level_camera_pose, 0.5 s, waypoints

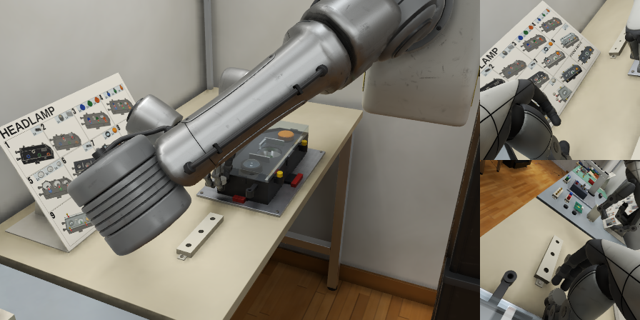R -49 614 1066, 0 100 2, -51 1 -86, 28, tips 15 29 133, 26 74 136, 7 74 135, -11 45 68. L -203 551 897, 0 100 0, 59 0 -81, 13, tips 16 -30 122, 18 -72 123, 7 -47 80, -11 -44 71. Base. Camera 694, 0 47 88, 100 1 0
R488653517500600502449501414028t500500500i500500500m500500500r500500500 L449638474500600500559500419013t500500500i500500500m500500500r500500500 B500500500

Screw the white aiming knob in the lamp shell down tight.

R487653517500600500555500416024t500499501i500494500m500495500r500499503 Lm500500499
